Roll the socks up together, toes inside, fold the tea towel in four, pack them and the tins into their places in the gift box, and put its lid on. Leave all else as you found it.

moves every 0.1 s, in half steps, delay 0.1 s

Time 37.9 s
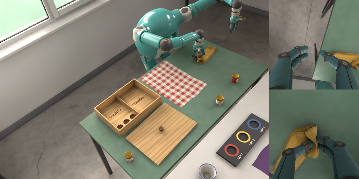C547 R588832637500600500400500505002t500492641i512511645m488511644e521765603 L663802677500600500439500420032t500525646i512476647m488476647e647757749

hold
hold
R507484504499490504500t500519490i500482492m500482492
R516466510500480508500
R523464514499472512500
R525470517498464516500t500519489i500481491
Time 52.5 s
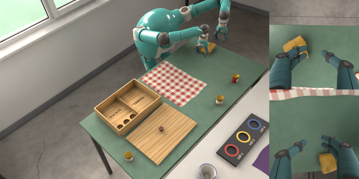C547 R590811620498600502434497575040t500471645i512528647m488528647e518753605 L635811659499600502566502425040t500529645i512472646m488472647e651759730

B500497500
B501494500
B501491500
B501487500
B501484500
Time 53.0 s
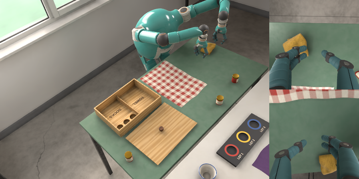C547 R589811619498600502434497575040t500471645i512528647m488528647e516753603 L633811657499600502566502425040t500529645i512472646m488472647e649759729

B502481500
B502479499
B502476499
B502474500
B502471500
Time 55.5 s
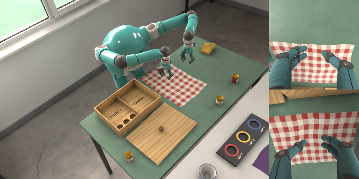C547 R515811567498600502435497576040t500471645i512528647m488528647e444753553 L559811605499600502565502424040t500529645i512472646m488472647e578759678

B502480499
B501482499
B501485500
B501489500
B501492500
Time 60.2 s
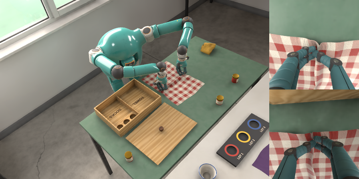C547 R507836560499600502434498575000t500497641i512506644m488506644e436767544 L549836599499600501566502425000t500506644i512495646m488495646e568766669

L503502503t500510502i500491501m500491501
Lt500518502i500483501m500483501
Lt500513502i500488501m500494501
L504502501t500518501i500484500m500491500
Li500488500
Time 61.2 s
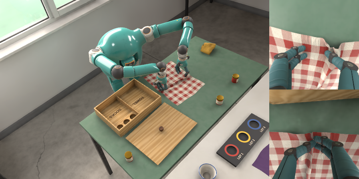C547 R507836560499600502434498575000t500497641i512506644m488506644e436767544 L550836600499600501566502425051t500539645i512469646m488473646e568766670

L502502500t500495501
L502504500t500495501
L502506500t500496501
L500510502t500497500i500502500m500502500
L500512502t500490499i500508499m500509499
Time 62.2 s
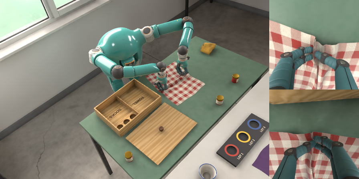C547 R507836560499600502434498575000t500497641i512506644m488506644e436767544 L550838600499600501566502425000t500509637i512491640m488492641e568766670

Ri500484492 L499502498t500495500i500507500m500507500
L499504498i500507499m500507499
Lt500492498i500508498m500508498
L497506497t500488495i500511496m500511496
Lt500486494i500513495m500513495
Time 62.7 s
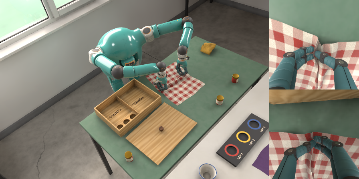C547 R507836560499600502434498575000t500497641i512506644m488506644e436767544 L549837600499600501566502425000t500509640i512492643m488493643e568766670

L497506497t500484493i500515494m500515494
Lt500484492
L497508497t500483492
L497508497i500516493m500516492
hold
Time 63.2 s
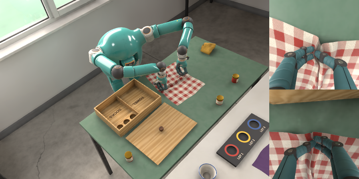C547 R507836560499600502434498575000t500497641i512506644m488506644e436767544 L549837599499600501566502425000t500509641i512493644m488494644e569766669

hold
R500482498 L498486500t500482491
R500460498 L498464500e496482501
R500446500 L500448498500500500500i500516492m500517492
R500444500 L500444500t500482490i500517492m500518492
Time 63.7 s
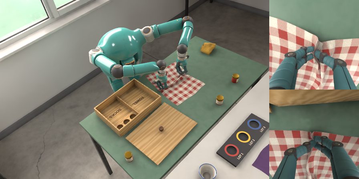C547 R508831560499600502434498575000t500497641i512506644m488506644e435765544 L548832599499600502566502425000t500509642i512493645m488493644e568765669

R503444495 L505444497
R506444491498500500500 L508444492t500481490m500518491
R510440486493500496500 L514438485495500495500m500518491
R516436479488500491500 L519434482488500491500
R519432474486500488500 L524432477486500488500
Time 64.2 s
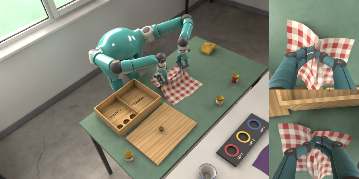C547 R509815557501600499434502575000t500497641i512506644m488506644e435757546 L551815596501600499566498425000t500510642i512493645m488493645e567761669

R522430469486500488500 L528430472486500488500i500517491
R523430467486500488500 L530430470486500488500
R525430467486500488500 L530428470486500488500
R525430467486500488500 L530428470486500488500e495480488
R522432469485500488500 L532430471487500486500
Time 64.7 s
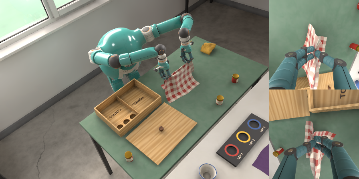C547 R516795548512598486435519574000t500497641i512506644m488506644e435748550 L559796588512598486565482426000t500510642i512493645m488493645e566757668

R523430467485500488500 L530430470487500486500t500480489
R522436469486500488500 L527434474486498488500
R513460481 L518460484
R504486493497500497500 L507488496497500497500
hold
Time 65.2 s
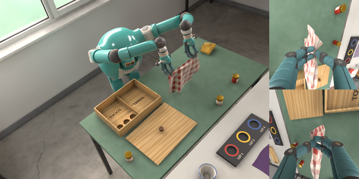C547 R521780541521595476437532571000t500497641i512506644m488506644e436741555 L566781582521595477563469429000t500510642i512493645m488493645e565753664

hold
L501502502
hold
hold
hold
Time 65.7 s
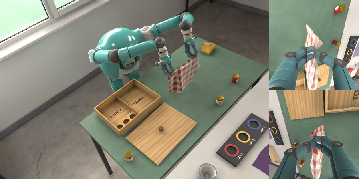C547 R522780541522595476437533571000t500497641i512506644m488506644e436741555 L566780582521595476563468429000t500510642i512493645m488493645e565753664

hold
hold
hold
hold
hold
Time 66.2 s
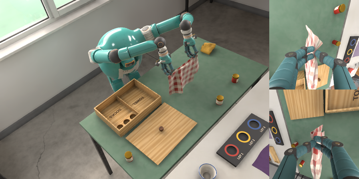C547 R522780541522595476437533571000t500497641i512506644m488506644e436741555 L566780582521595476563468429000t500510642i512493645m488493645e565753664

hold
hold
hold
hold
hold
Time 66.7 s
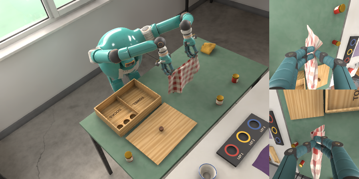C547 R522780541522595476437533571000t500497641i512506644m488506644e436741555 L566780582521595476563468429000t500510642i512493645m488493645e565753664

hold
hold
hold
hold
hold
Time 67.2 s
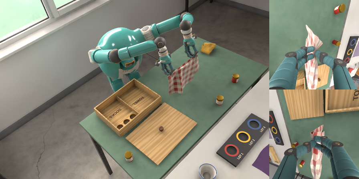C547 R522780541522595476437533571000t500497641i512506644m488506644e436741555 L566780582521595476563468429000t500510642i512493645m488493645e565753664

hold
hold
hold
R483528516503500503500 L487526517503500503500
R469552533507500506500 L473552534507500504500
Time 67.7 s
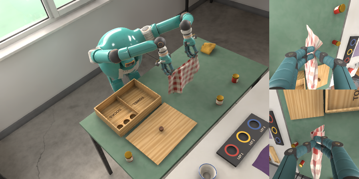C547 R522780541522595476437533571000t500497641i512506644m488506644e436741555 L566780582521595476563468429000t500510642i512493645m488493645e565753664

R464560538507500506500 L467562541507500506500
R464560538507500506500e475506477 L467560541507500506500
R464560538508502508500e478510480 L466560543509498506500
R464560538508502508500 L466560543509498506500
R464562538508500508500 L467560541507500506500
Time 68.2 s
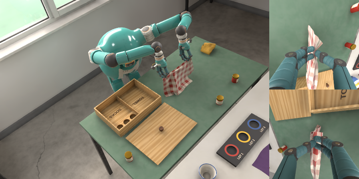C547 R512796552516597482436525573000t500497641i512506644m488506644e430743548 L556796593516597482564476428000t500510642i512493645m488493645e566756673

R462560538509500506500 L467560541508500508500
R462558538507500506500 L465558541508500508500
R464556538508500508500 L465556541509500506500
R466554537510500509500 L469554540510500509500
R466552537512502511500 L470552538512500511500
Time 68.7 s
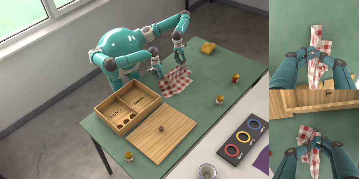C547 R503811563511599488434516573000t500497641i512506644m488506644e427749544 L547811603511599488565484426000t500510642i512493645m488493645e565758680

R465548534514502512500 L470548538514498512500
R466546535514500512500 L470546538514498512500
R466544535513500514500 L470546538514500512500
R466544535515500514500 L470544538515500512500
R469544533515500512500 L470542536515500512500m500519490
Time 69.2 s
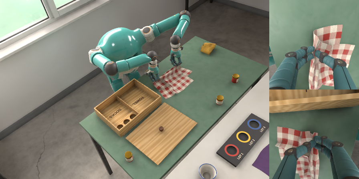C547 R494823572500600499434501575000t500497641i512506644m488506644e427755541 L539823613500600499566499425000t500510642i512493645m488493645e565759682

R469542533514500512500 L470542536515500512500
R466542535513500514500 L470542536514500512500
R469540533513500514500t500514492i500485493m500486493 L473540534514500512500t500482490i500516492m500518491
R479526519t500509496i500490496m500490496 L482526524t500484492i500514493m500516492
R490510506503500503500t500507497i500492497m500492497 Lt500485493i500513494m500515493
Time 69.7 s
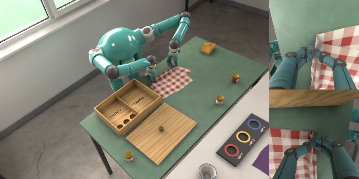C547 R487833581490599511434485574000t500497641i512506644m488506644e427762539 L531834621490599511565515426000t500510642i512493645m488493645e566762682

Rt500503499i500495498m500496498 Lt500489495i500509496m500510495
R496500501t500496502i500502500m500502500 L499500504t500498500i500500499m500501499
Rt500490504i500507502m500507502 Lt500504503i500494502m500494501
R498500501t500489504i500508502m500507502 Lt500505503i500493502m500493501
Rt500490503m500506501 Lt500506503i500493502m500493501
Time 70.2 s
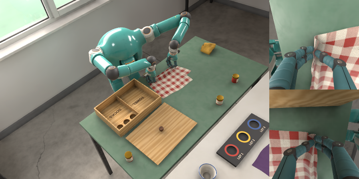C547 R486833581490599512434484574002t500491644i512510646m488510646e427763539 L531834622490599512565515426003t500511644i512491646m488491646e566762682

Rt500494501i500505501m500505501 Lt500506501i500494501m500494501
Rm500504500 Lt500504500
L500498500t500502500i500498500m500498500
hold
Rt500497500i500504500m500503500 Lt500503500i500497500m500497500
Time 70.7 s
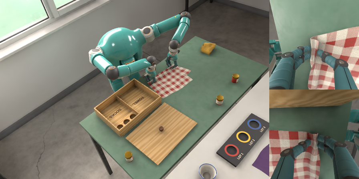C547 R486833581489599512434484574016t500483646i512515647m488516647e427763539 L531834622490599512565516426017t500518646i512484647m488484647e566762682

R500498500
Lt500502500
Ri500501500
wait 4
L500498502
hold
hold
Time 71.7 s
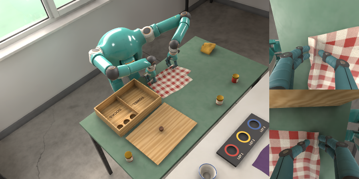C547 R486833581489599512434484574022t500480646i512519647m488519647e427763539 L531833622490599512566516426022t500520646i512481647m488481647e566762682

hold
R501472502t500497500i500503500m500503500 L500472498t500503500i500497500m500497500
R503448505500504500500t500496500m500504500 L502446490500504502500t500504500m500496500e496482501
R508450510496526499500t500496500i500504500m500504500 L509450471496526499500t500504500i500496500m500496500
R515468516490550498500t500497500i500503500m500503500 L515470450491550496500t500503500m500497500
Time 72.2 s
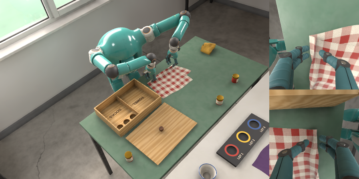C547 R486827582490599512435484574026t500478646i512521647m488521647e427760540 L531827621489599512564516425026t500522646i512479647m488479647e565760683

R519482521486564497500t500497500i500504500m500503500e511456521 L521482435487564495500t500503500i500497500m500497500
R522488526487568495500t500497500m500504500 L522486429487568495500t500503500i500497500m500497500
R528490530487570495500t500497500i500503500 L518488428487568495500t500503500i500497500m500497500
R532492527487570495500t500497500i500503500m500503500 L512492427486570497500t500503500i500497500m500497500
R538494528491570494500t500497500i500503500m500503500 L507496423492570500500t500503500i500497500m500497500e501506440
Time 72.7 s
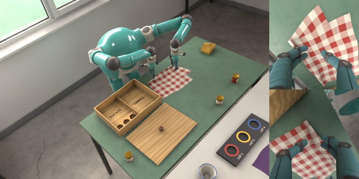C547 R493821588499600503492497600036t500473646i512526647m488526647e431749546 L537822602499600503507503400036t500527646i512474647m488474647e568761670

R544498530496572493500t500497500i500503500m500503500 L503498422501570504500t500503500i500497500m500497500
R547502528498572491500t500497500i500503500m500503500 L497500421507570506500t500503500i500496500m500497500
R551502527501568490500t500497500i500503500m500503500 L492504424507568506500t500503500m500497500
R546502524501558490500t500497500i500503500m500503500 L492504434505560505500t500503500i500497500m500496500
R538504522500548492500e525472548 L493502447503548505500
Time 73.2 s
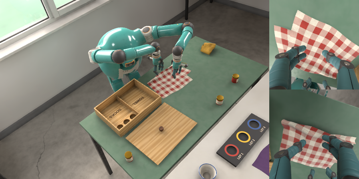C547 R506821596507600498554498584044t500469646i512530647m488530647e440744557 L537822581496600507445504416044t500531646i512470647m488470647e566765648

R531504522500542494500e522428586 L493502453503542505500
R523500514499530496500e510426583 L496502468501530502500
Re504464542 L497500487
hold
L500500500500500500500
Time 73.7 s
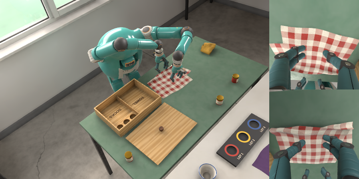C547 R512821600510599495575496566047t500467646i512531647m488531647e445732573 L536822573496599510425504434047t500533646i512469647m488468647e563767636

hold
R500500500t500502500i500498500m500498500 Lt500498500i500502500m500502500
R494498474500476502500t500504499i500497499m500497499 L517498504499476498500t500497499i500504499m500503499
R487494437499446504500t500501500i500498500m500499500 L543496511499446496500t500499500i500502500m500502500
R482494415501430504500t500504499i500497499m500497499 L556494516499428496500t500496499i500504499m500503499
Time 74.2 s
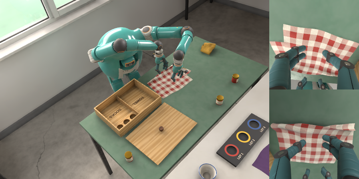C547 R511821595509599496565497576043t500469645i512530647m488530646e444733571 L538822573496599509434504425044t500531645i512471647m488470647e564767638

R481494411500424506500t500511497i500491498m500492498 L556494516499424496500t500489498i500509498m500508499
R487496412499424506500t500504500i500496500m500495500 L551496519500426494500t500496500i500504500m500505500
R493498412499424506500t500507499i500494499m500495499 L547498520500426494500t500493499i500506499m500506499e509488537
R500498409500424506500t500497502i500501501m500502501 L540498520498424493500t500502501i500499501m500500501e507488539
R505500406500424506500t500502500i500498500m500498500 L534500521498424493500t500498500i500502500m500502500e506492534
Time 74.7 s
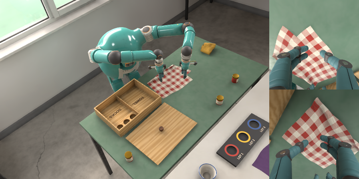C547 R507820574505600501508499600031t500476644i512524646m488524646e435742553 L551821578496600506492505400031t500524645i512477646m488475646e566765648

R508502409499424506500t500510497i500492498m500492498 L529502524499426496500t500491497i500508498m500508498e504492532
R512500410499424504500t500502501i500497501m500497501 L529500524499426496500t500498501i500502500m500503500
R510500436499446504500t500506498i500495499m500496499 L520500518499446496500t500492498i500506498m500507498
R502502474498476501500t500496502i500502502m500503502 Lt500504502i500497501m500498501
R501500496498494500500i500502501m500501501 L500500500500496500500t500503501i500498501m500499501
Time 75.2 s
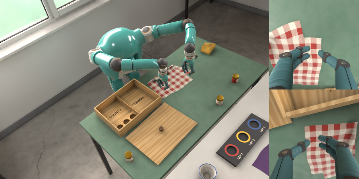C547 R509820550499600503446497584022t500481644i512519646m488520646e436754548 L559821584499600502555503416021t500519644i512481645m488480646e567763657

Rm500501501
Rt500497501i500502500m500501500 Lt500503501i500498501m500498501
R499528498 L500528502
R494564492 L499566506
R494572492 L499570506i500499500
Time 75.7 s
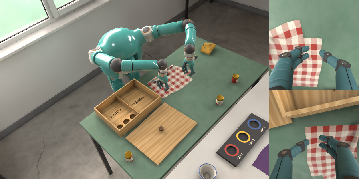C547 R509825549499600502444498583028t500477646i512522647m488522646e436755548 L559825584499600502556503417027t500523645i512479647m488479647e568764657

R497550495 L500548502
R500532500 L500532502
R500526502 L500528502
R500518500 L500520502
R498510500t500501500i500498500m500499500 Lt500499500i500502500m500502500
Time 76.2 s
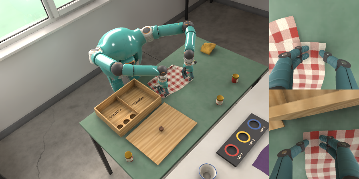C547 R509836548499600502444498583028t500477645i512522647m488522646e436761546 L559836585499600502556502417027t500522645i512478646m488479647e568768657

R500510500t500506499i500495499m500496499 Lt500495499i500504499m500504499
Rt500515495i500488497m500489497 Lt500486495i500510497m500510497
Rt500523491i500482494m500482494 Lt500479492i500515495m500516495
Lt500484493
Rt500507498i500493498m500492498 L502504499t500493498i500507499m500507498
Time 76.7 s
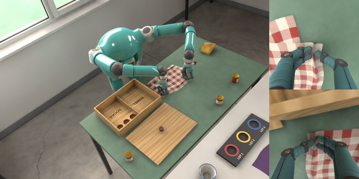C547 R508836549499600502444498583005t500490641i512512644m488513644e436762545 L559837585499600502556502417007t500511641i512487644m488487644e569769657

Rt500500502i500499501m500499501 Lt500500502i500502501m500502501
Rt500498502i500500501m500500501 Lt500501502i500500501m500500501
Rt500489506i500506504m500506504 L500502500t500510505i500494503m500495503
Rt500494503i500505502m500504502 Lt500504503i500497502m500497502
R502504500t500500501i500501501m500500501 Lt500497500i500502501m500502500
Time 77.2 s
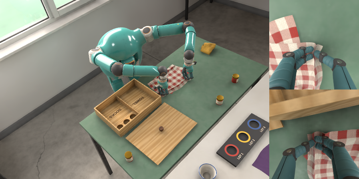C547 R509836549499600502444498583001t500492642i512509644m488510645e436762546 L559837585499600502556502417002t500509642i512490644m488490644e568769657

Rt500506498i500496499m500496498 Lt500490496i500508498m500508497
Rt500512495i500490497m500490496 L500506498t500482491i500515494m500515494
Rt500518490i500485494m500484493 Lt500482490i500515493m500516493
R500504500t500518489i500485493m500484493 Lt500481489i500516493m500516493
Rt500518489i500485493 L500504500
R498492501t500518489 L497494503
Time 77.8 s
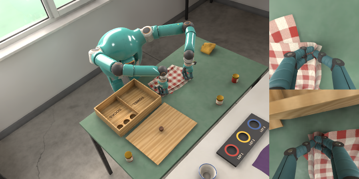C547 R509836549499600502444498583000t500495642i512507644m488507644e437762546 L558837585499600502556502417000t500505642i512492644m488493644e568769657

R494478507 L494480507t500481489i500516493m500516492
R492468508i500485493m500485493 L493466511
R489466510t500518489 L491464512
R492474508 L494476509
Lm500516492
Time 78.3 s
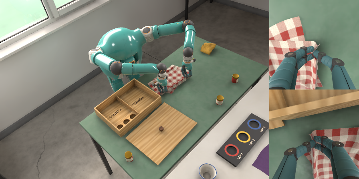C547 R507831551499600502444498583000t500495642i512506644m488506644e435758545 L557831587499600502556502417000t500505642i512493644m488494644e568766659

Rt500519489
hold
L500500500
R500500500 L500498502
R494484509501498502500i500484493 L490484514502496500500
R486464523501494502500 L480464532501494502500
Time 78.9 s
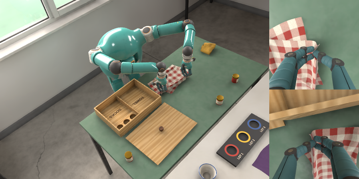C547 R507829551499600502444498583000t500496642i512507644m488506644e434757545 L556830587499600502556503417000t500505642i512493644m488494644e568766659

R482454531501490502500e488464505 L473454543501492502500
R482452532503490503500i500484492m500484492 L470452544503490503500
R484452531503492505500t500520488 L471454542505490505500
R482454529503492505500 L471456540505492505500
R482454531503490503500 L471454540503492505500
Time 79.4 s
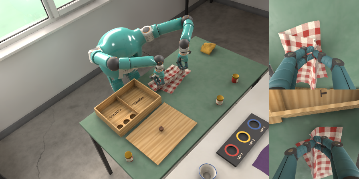C547 R502818559496600504438494578000t500496642i512506644m488506644e432749547 L549818597496600504562506422000t500505642i512493644m488494644e568761668

R482456532505490503500 L470454544503492505500
R482460532505492505500 L470458544505492503500
R482464532505492505500 L470462544505492503500
R482466532505492505500 L470466546505492505500
R479468534505492505500 L467470547507492506500
